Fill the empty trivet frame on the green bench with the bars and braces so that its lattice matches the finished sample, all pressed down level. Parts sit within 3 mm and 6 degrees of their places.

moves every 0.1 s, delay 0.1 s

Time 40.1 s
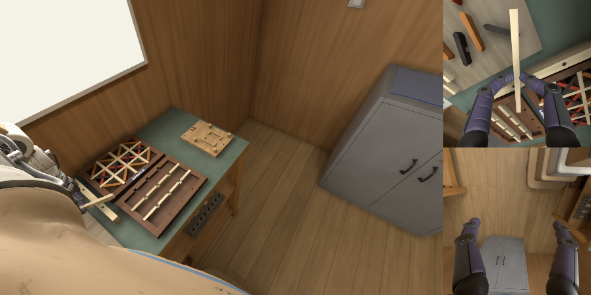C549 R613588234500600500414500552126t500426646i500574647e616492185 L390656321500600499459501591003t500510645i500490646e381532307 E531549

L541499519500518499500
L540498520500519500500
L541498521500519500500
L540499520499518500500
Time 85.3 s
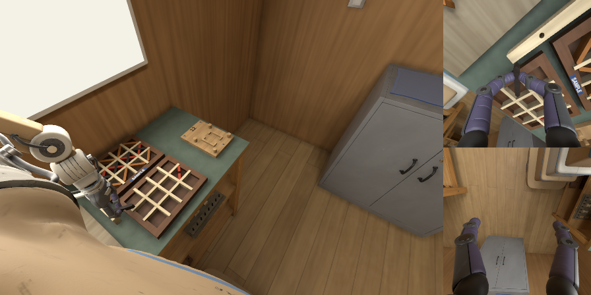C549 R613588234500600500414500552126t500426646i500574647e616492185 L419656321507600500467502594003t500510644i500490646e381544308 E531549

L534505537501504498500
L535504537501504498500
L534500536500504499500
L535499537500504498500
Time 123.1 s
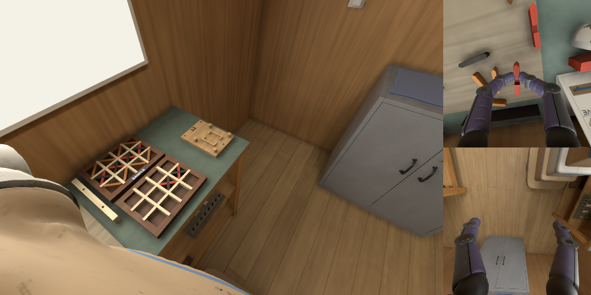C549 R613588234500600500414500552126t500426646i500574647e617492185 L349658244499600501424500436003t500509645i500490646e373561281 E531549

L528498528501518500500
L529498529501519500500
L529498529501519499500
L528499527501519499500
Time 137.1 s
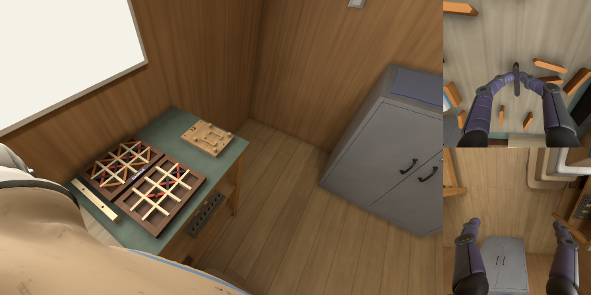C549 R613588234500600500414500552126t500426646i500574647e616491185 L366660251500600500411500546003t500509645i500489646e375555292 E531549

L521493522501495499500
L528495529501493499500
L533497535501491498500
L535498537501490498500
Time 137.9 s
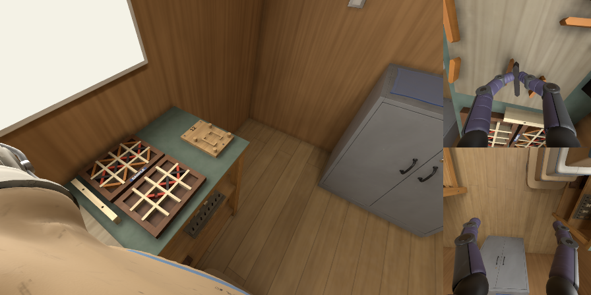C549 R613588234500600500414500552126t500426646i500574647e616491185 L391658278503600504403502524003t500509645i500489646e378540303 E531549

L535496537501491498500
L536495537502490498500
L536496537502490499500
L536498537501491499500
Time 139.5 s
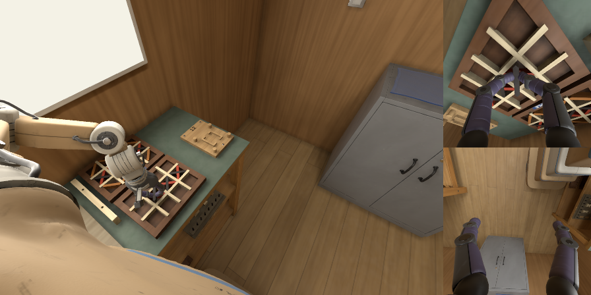C549 R613588233500600500414500552126t500426646i500574647e616491184 L440660332503599513402505480003t500509645i500489646e391564313 E531549

hold
hold
hold
L500499499
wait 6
L499499498
hold
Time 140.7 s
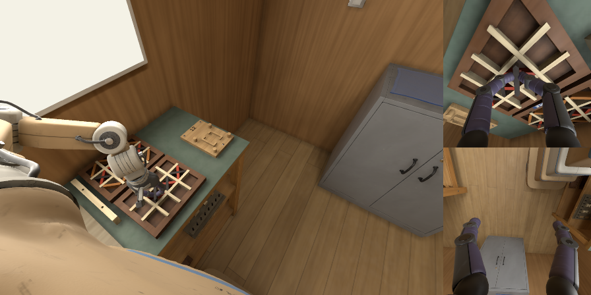C549 R613588234500600500414500552126t500426646i500574647e616491184 L440660332502599514402505480003t500509645i500489646e391564314 E531549

hold
hold
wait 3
L498500500499500499500t500472483i500542469
L497501500497501499500
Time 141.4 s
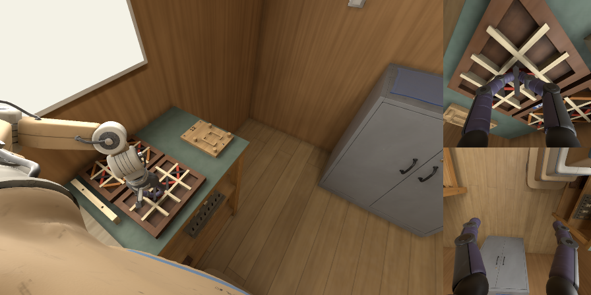C549 R613588234500600500414500552126t500426646i500574647e616491184 L440660332503599513402505480003t500509645i500489646e391564313 E531549

L497502500
L499503499
L500503497
L501501496
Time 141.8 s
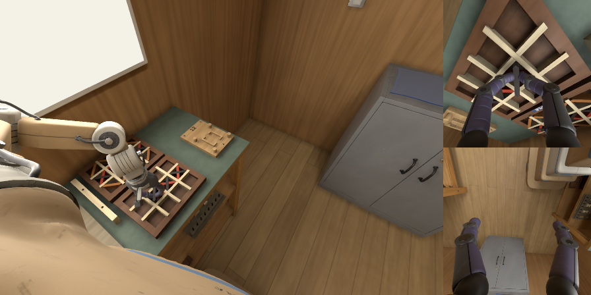C549 R613588234500600500414500552126t500426646i500574647e616491184 L439662332503599511402505481003t500509645i500489646e391564313 E531549

L500500497498500500500
L500501499496500499500
L500502500495500499500
L500502500495500499500
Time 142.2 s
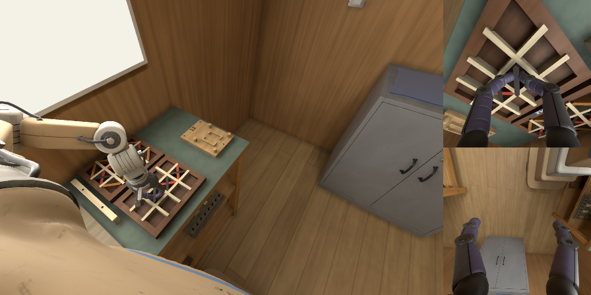C549 R613588234500600500414500552126t500426646i500574647e616491184 L440663331504600506402505480003t500509645i500489646e392565314 E531549

L500502501496500499500
L499502501496500499500
L499502501
L500502500
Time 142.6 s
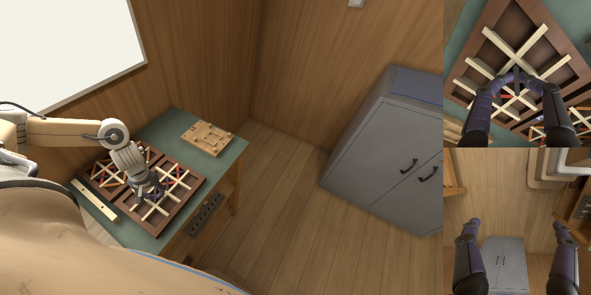C549 R613588234500600500414500552126t500426646i500574647e616491184 L439664332505600500402505480003t500509645i500489646e393566314 E531549

hold
hold
hold
L500499500t500485493i500524487
L501499500t500499500i500501500
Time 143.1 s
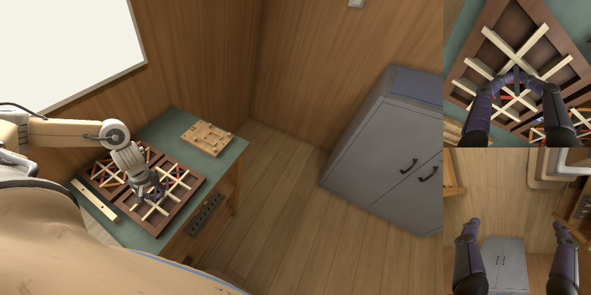C549 R613588234500600500414500552126t500426646i500574647e616491184 L439665332505600501402505480003t500509646i500489646e393566314 E531549

L501498500t500502500i500498500
Lt500504500i500496500
L500497499t500503499
L500496499t500499500i500500499
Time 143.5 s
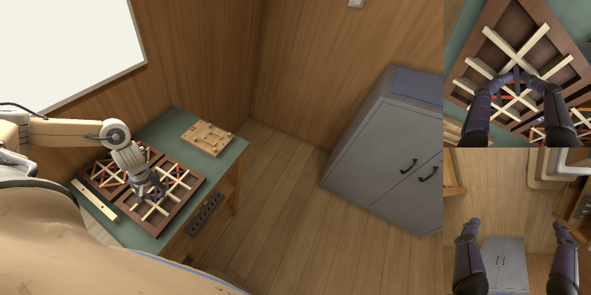C549 R613588234500600500414500552126t500426646i500574647e616491184 L440664332505600501402505480010t500513646i500486646e393566314 E531549

L499493499t500504500i500496500
L499490499500500501500t500506500i500495500
L496490501t500505500i500497501
L493493502500500502500t500502500
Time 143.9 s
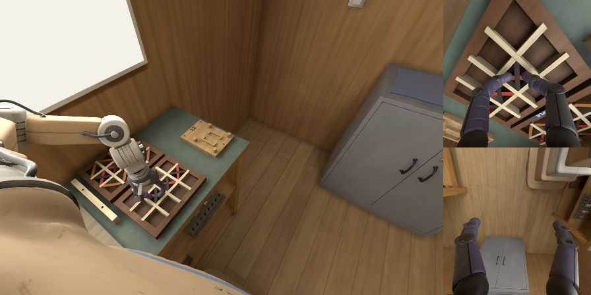C549 R613588234500600500414500552126t500426646i500574647e616491184 L439661333504600501402504480019t500518646i500483646e393564315 E531549

L491497503500500503500
L490501503499500503500
L493503502499500502500
L496504500
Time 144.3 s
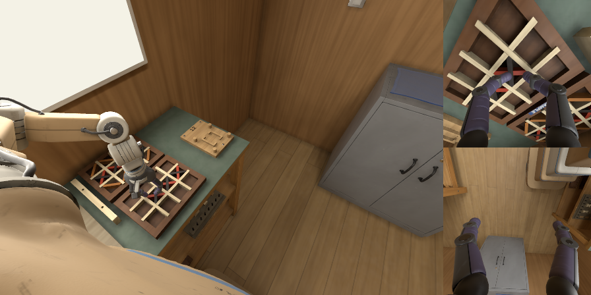C549 R613588234500600500414500552126t500426646i500574647e616491184 L435662334501600500402500480019t500518646i500483647e393564315 E531549

L499503499
L500502499
L500501499
Lt500499500
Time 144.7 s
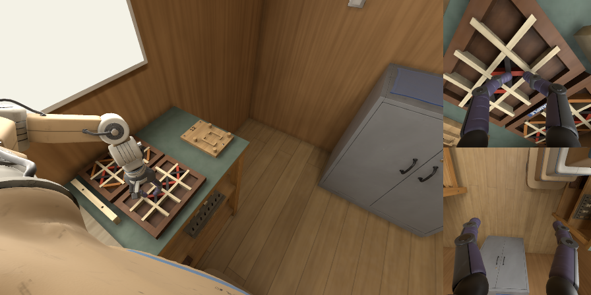C549 R613588234500600500414500552126t500426646i500574647e616491184 L435663334500600500402500480018t500518646i500483646e393565315 E531549

hold
hold
L500498499
L499496498
L496493493500499500500
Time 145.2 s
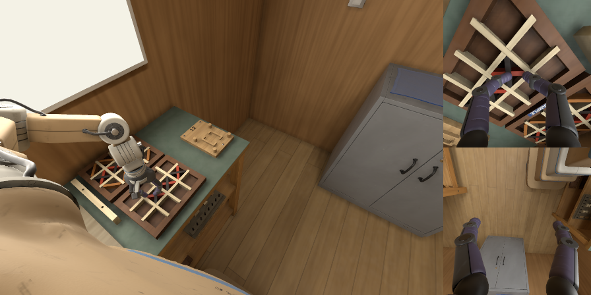C549 R613588234500600500414500552126t500426646i500574647e616491184 L435662334500600500402500480018t500517646i500483647e393564315 E531549

L491491486500497500500
L483492476500495500500
L476495467500494500500
L471497459500492500500
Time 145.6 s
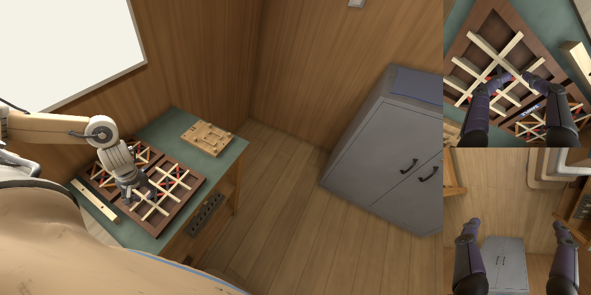C549 R613588233500600500414500552126t500426646i500574647e616491184 L428660325500600500404500474018t500517646i500483647e386557311 E531549

L469498456500491500500
L468498454500491500500
L469498455500492499500
L468499453500491499500
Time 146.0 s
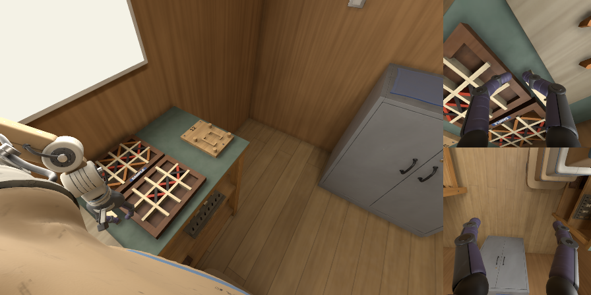C549 R613588234500600500414500552126t500426646i500574647e616491185 L415660305500600500408500461018t500517646i500483647e381544307 E531549

L468499454500491500500
L468499454500491500500
L469499455501491499500
L468498456501491499500
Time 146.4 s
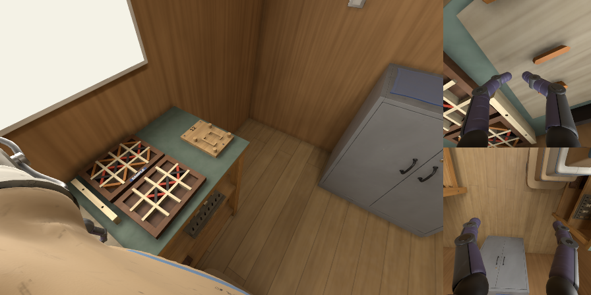C549 R613588234500600500414500552126t500426646i500574647e616491185 L401660285500600499414500449018t500517646i500483647e379540305 E531549

L469498456501491500500
L468499456501491500500
L469499455501491500500
L469499455501491500500
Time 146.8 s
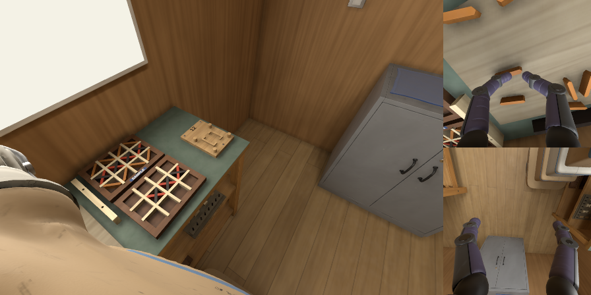C549 R613588234500600500414500552126t500426646i500574647e616491185 L387659266500600499422500438018t500517646i500483647e377546300 E531549

L468499454501491500500
L468499454501490500500
L468499454500490500500
L469499454500491500500
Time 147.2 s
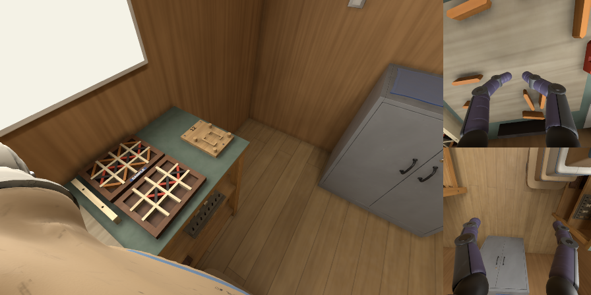C549 R613588234500600500414500552126t500426646i500574647e616491185 L374659247500600500431500428018t500517646i500483647e374557289 E531549

L469499454500491500500e497523462
L470495457501492501500
L473490461501492501500
L478487468500494501500
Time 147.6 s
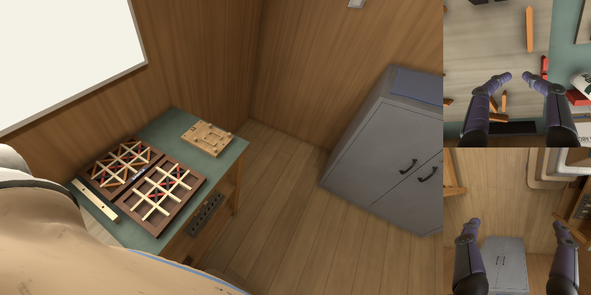C549 R613588234500600500414500552126t500426646i500574647e617492185 L361658228501600500441501419018t500517646i500483647e373564273 E531549

L484487477500496501500
L490492485500497501500
L494498491500498501500
L497504497
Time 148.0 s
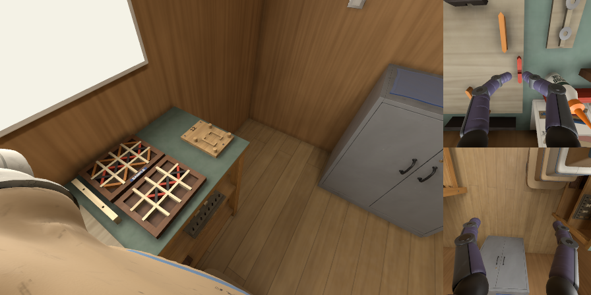C549 R613588234500600500414500552126t500426646i500574647e616492186 L356655221500600500445500417018t500517646i500483647e373564265 E531549

L499509499
L500512501
L500512500
L501509500
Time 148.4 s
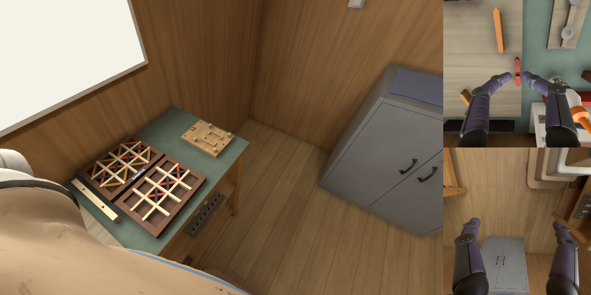C549 R613588234500600500414500552126t500426646i500574647e617492185 L355660220500600500445500416018t500517646i500483647e374566263 E531549

L501505500
L500502500
hold
hold
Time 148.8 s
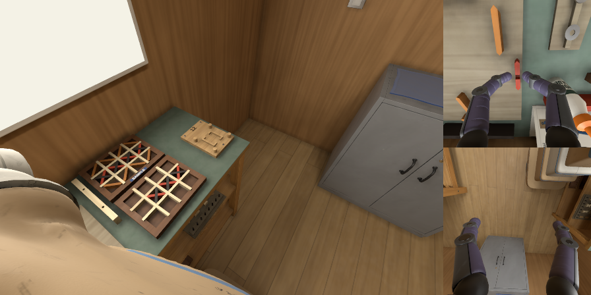C549 R613588234500600500414500552126t500426646i500574647e616492185 L355662220500600500445500417018t500517646i500483647e374567263 E531549

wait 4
L501499501
hold
hold
hold
L500501500
L500505500
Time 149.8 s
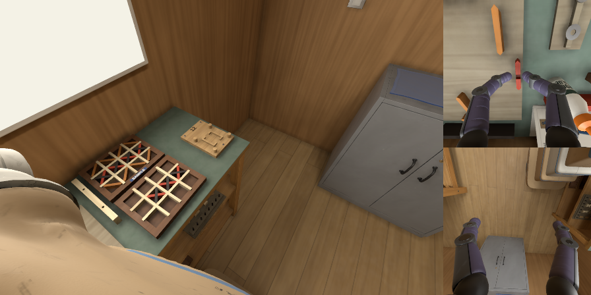C549 R613588234500600500414500552126t500426646i500574647e616492185 L355662221500600500445500417018t500517646i500483647e374567263 E531549

L500508500
L500509500t500496501i500506500
L501507499
L501504500t500495500i500506500
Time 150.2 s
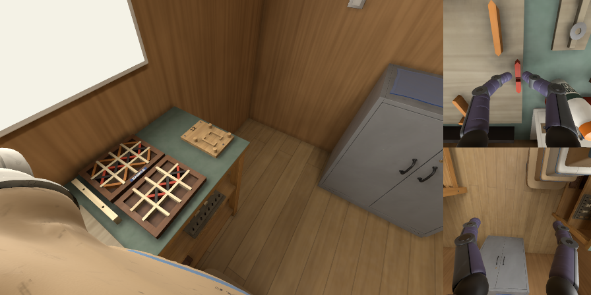C549 R613588234500600500414500552126t500426646i500574647e617492185 L355665221500600500445500417013t500515646i500485647e375568261 E531549

Lt500494500i500506500
Lt500498500i500503500
Lt500488494i500517491
L500499500t500477487i500533479
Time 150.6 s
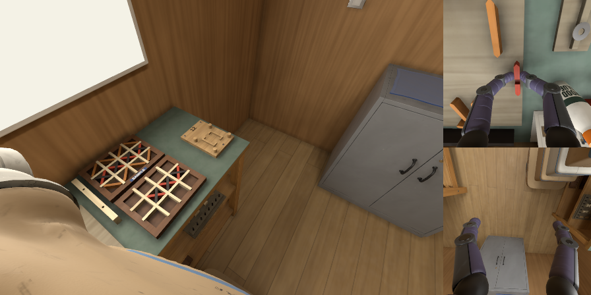C549 R613588234500600500414500552126t500426646i500574647e616492185 L355666221500600500445500417007t500512647i500489648e375569261 E531549

L500496500t500470480i500542468
L501490500t500471481i500541469
L501480500t500471482i500542469
L501471501e495490510
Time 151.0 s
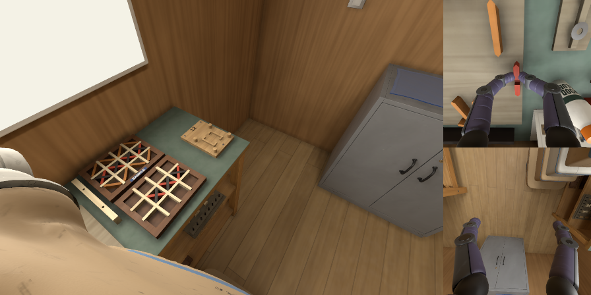C549 R613588234500600500414500552126t500426646i500574647e617492185 L355664221500600500445500417003t500509645i500490646e374567263 E531549

L501466501
L503469502500501499500
L507482507500502499500
L512500515501503499500
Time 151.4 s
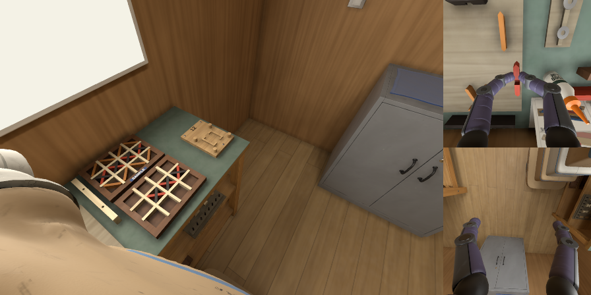C549 R613588234500600500414500552126t500426646i500574647e616491185 L356650222500600499444500417003t500509645i500490646e372561268 E531549

L519515525500506499500
L526523533500508499500
L530516539500509499500
L532505542500509498500
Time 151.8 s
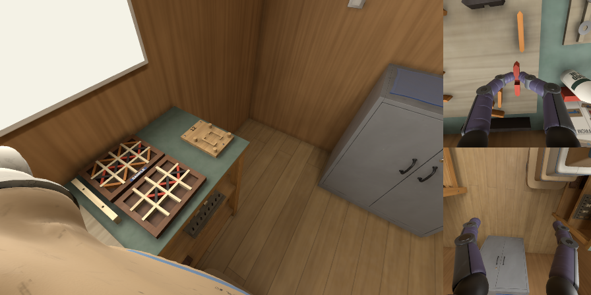C549 R613588234500600500414500552126t500426646i500574647e616491185 L365657233501600500437501423003t500509645i500490646e373561280 E531549

L534499543499509498500
L534498543499510498500
L533498542500510498500
L533499542500510498500
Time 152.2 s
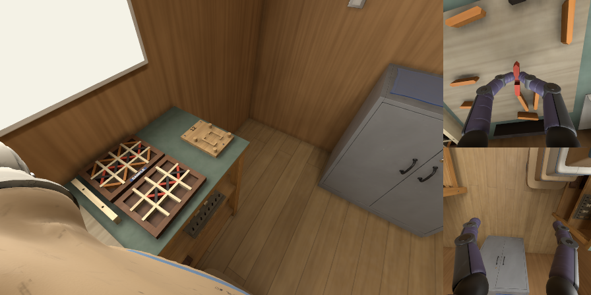C549 R613588234500600500414500552126t500426646i500574647e616491185 L379658252503600499426501433003t500509645i500490646e375552295 E531549

L532499541499509499500
L533499542499509499500
L533499541500509498500
L533499541500510498500
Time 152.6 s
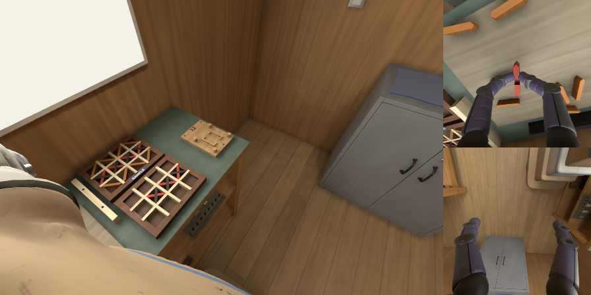C549 R613588234500600500414500552126t500426646i500574647e616491185 L393658270504600498417502444003t500509645i500490646e378542303 E531549

L533499541499510499500
L532498541499509499500
L531495540499509499500
L532491541499510499500
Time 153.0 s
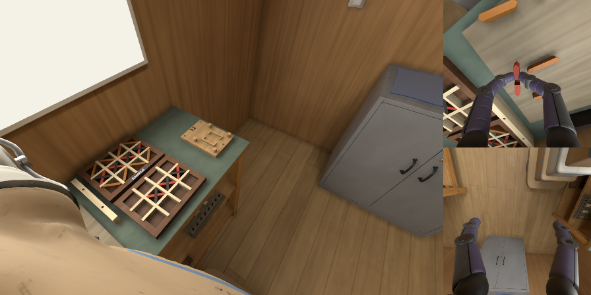C549 R613588234500600500414500552126t500426646i500574647e616491185 L408657289506600497410504456003t500509645i500490646e380537306 E531549

L532493540499510499500
L532497540498510499500
L529504538499509500500
L526508535499508500500
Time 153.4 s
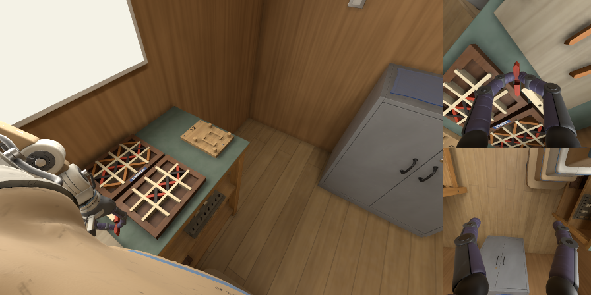C549 R613588234500600500414500552126t500426646i500574647e616491185 L422655307507600495405505470003t500509645i500490646e381545308 E531549

L522507527499507500500
L517504520499505500500
L511502513500503500500e509513507
L506501506
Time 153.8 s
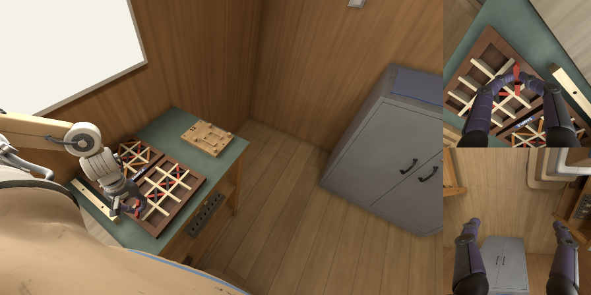C549 R613588234500600500414500552126t500426646i500574647e616491184 L431659319507600493403505478003t500509645i500490646e385556310 E531549

L502500502501501501500
Lt500472483i500542468
hold
hold
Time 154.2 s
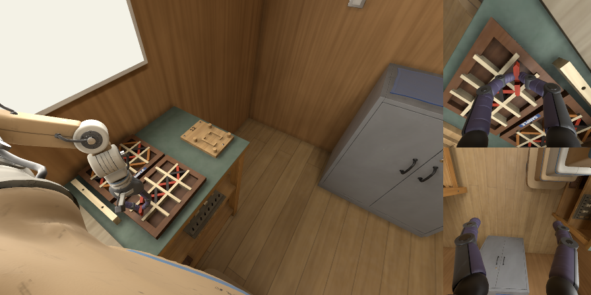C549 R613588234500600500414500552126t500426646i500574647e616492184 L431659320506600494402505479003t500509645i500490646e386557311 E531549

hold
hold
hold
L500499498
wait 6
L499501499499500499500
L499503499498500498500
L500503499
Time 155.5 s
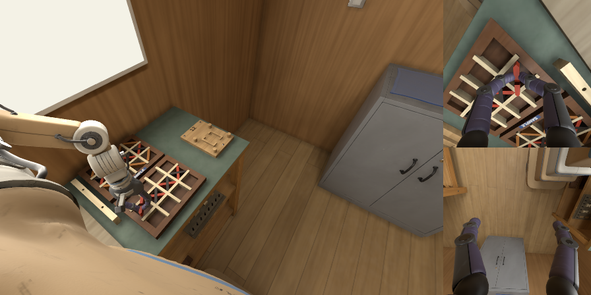C549 R613588234500600500414500552126t500426646i500574647e616492184 L431660320507599492402506479003t500509645i500490646e386557311 E531549

L500503500
L499502501
L499501502501500500500
L500501501502500500500
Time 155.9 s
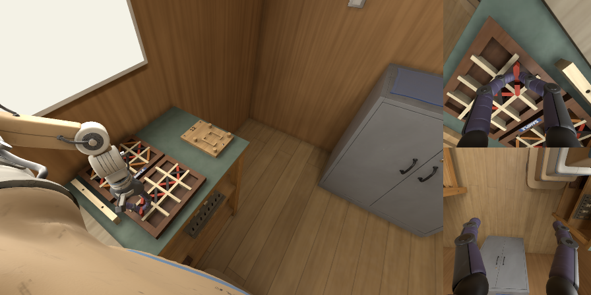C549 R613588234500600500414500552126t500426646i500574647e616492184 L431662320508599492402506479003t500509645i500490646e386558311 E531549

L500502498504500501500
L500503498506500501500
L500504498506500501500
L500503498505500501500
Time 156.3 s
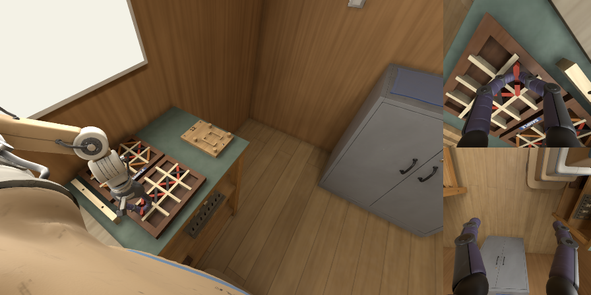C549 R613588234500600500414500552126t500426646i500574647e616492185 L431663320506600499402506480003t500509645i500490646e386558310 E531549

L500503497503500501500
L500503497
L500502498501500500500
hold
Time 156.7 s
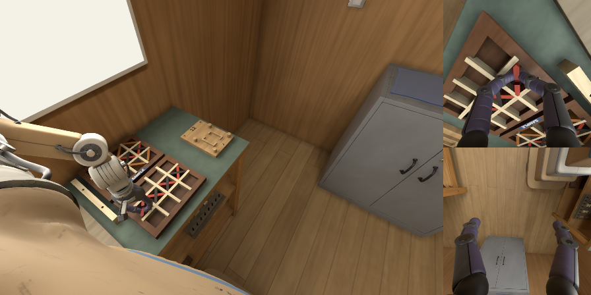C549 R613588234500600500414500552126t500426646i500574647e616492184 L431665320506600502402506480003t500509645i500490646e386559309 E531549

hold
L500499499
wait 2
Lt500479489i500535478
Lt500493497i500513495
Lt500501500i500499500
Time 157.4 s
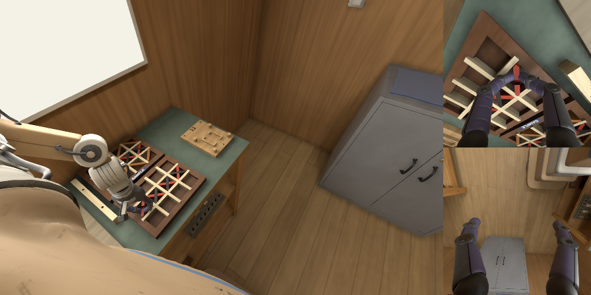C549 R613588234500600500414500552126t500426646i500574647e616492184 L431665320506600502402506480003t500510645i500490646e386559309 E531549

Lt500503500i500497500
Lt500503499i500496499
hold
Li500498500
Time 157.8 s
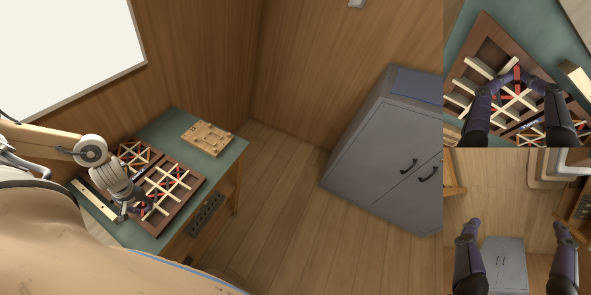C549 R613588234500600500414500552126t500426646i500574647e616492184 L431665320506600502402506480010t500514645i500487646e386559309 E531549

hold
Li500498501
L501498499
hold
L501498499i500498501
L500497499t500502501i500496501
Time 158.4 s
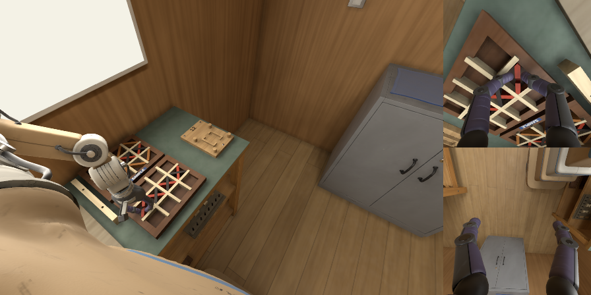C549 R613588234500600500414500552126t500426646i500574647e616492184 L432665320506600502402506480012t500514645i500486646e386559309 E531549

L500495499i500495501
L500494499t500502501i500495501
L500492498
L498491496500501500500t500501500i500498500
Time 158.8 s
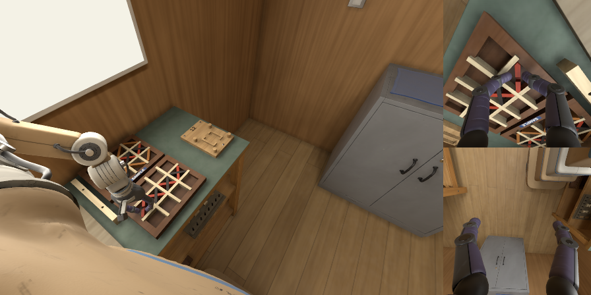C549 R613588234500600500414500552126t500426646i500574647e616492184 L432663319506600502402506480018t500516646i500482647e385558309 E531549

L496491489500502500500t500501500i500501500
L493492481500504500500
L488494471500506500500
L485496463500508501500
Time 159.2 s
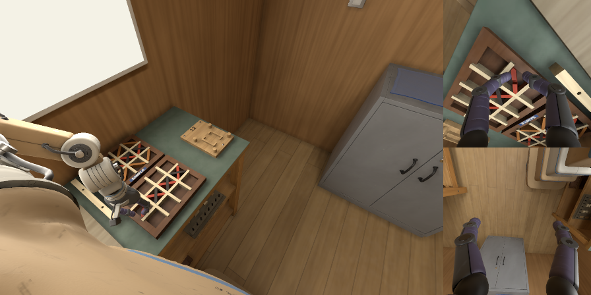C549 R613588234500600500414500552126t500426646i500574647e616492184 L428660312505600502401506486018t500517646i500482647e383553308 E531549

L482497456500510501500
L481498453500511500500
L481499451500511500500
L481499451500511500500
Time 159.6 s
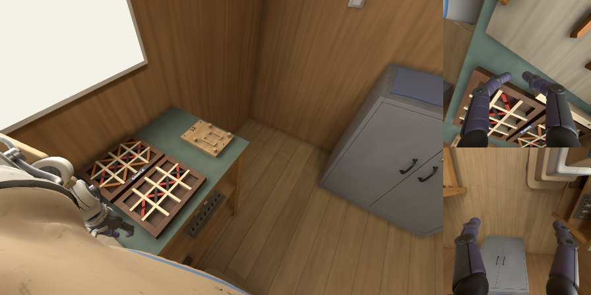C549 R613588234500600500414500552126t500426646i500574647e616492185 L421660292504600501400504501018t500517646i500482647e380547305 E531549

L481499452500511500500
L480499452500511500500
L481499453501511501500
L481499453501511501500
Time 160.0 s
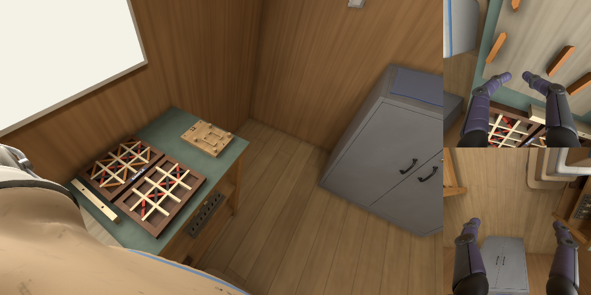C549 R613588234500600500414500552126t500426646i500574647e616492185 L413660271503600499402504518018t500517646i500482647e378551300 E531549

L480499454501510501500
L481499453501511500500
L481499452501511500500
L481499453501511501500
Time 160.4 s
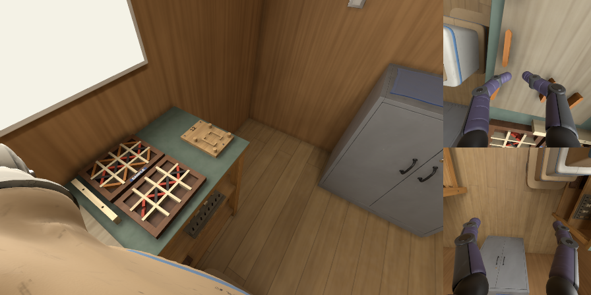C549 R613588234500600500414500552126t500426646i500574647e616492185 L404660251503600499406503533018t500517646i500482647e375560289 E531549

L480499452501511501500
L481499453501510501500
L483500456501510501500
L484501460501509501500
